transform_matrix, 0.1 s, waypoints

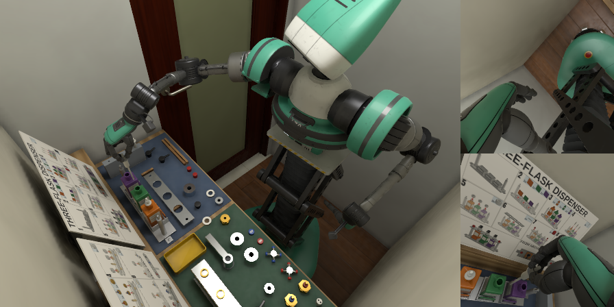R 550 -331 1153, 6 -2 -100, 94 -33 6, 3, tips 14 38 124, 25 56 126, 6 56 124, -10 43 56, -22 42 51. L 26 209 833, -37 -74 -56, 25 -66 71, 96, tips 15 12 123, 21 -106 124, 4 -106 125, -13 -107 122, -28 -104 102. Base. Camera 716 332 1846, -45 -47 -76, -72 70 0
right matrix: 0.328 0.943 0.060 0.550 0.945 -0.327 -0.021 -0.331 0.000 0.064 -0.998 1.153; gripper: 0.003; thumb: 0.014 0.038 0.124; index: 0.025 0.056 0.126; middle: 0.006 0.056 0.124; ring: -0.010 0.043 0.056; little: -0.022 0.042 0.051
left matrix: 0.897 0.249 -0.366 0.026 -0.120 -0.659 -0.743 0.209 -0.426 0.710 -0.561 0.833; gripper: 0.096; thumb: 0.015 0.012 0.123; index: 0.021 -0.106 0.124; middle: 0.004 -0.106 0.125; ring: -0.013 -0.107 0.122; little: -0.028 -0.104 0.102
base: 0.000 0.000 0.000

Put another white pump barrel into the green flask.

right matrix: 0.339 0.939 0.053 0.554 0.941 -0.339 -0.018 -0.314 0.001 0.056 -0.998 1.145; gripper: 0.000; thumb: 0.017 0.047 0.121; index: 0.023 0.049 0.123; middle: 0.006 0.054 0.123; ring: -0.010 0.042 0.056; little: -0.021 0.040 0.052
left matrix: 0.898 0.245 -0.365 0.025 -0.124 -0.656 -0.745 0.209 -0.422 0.714 -0.559 0.833
base: 0.000 0.001 0.000
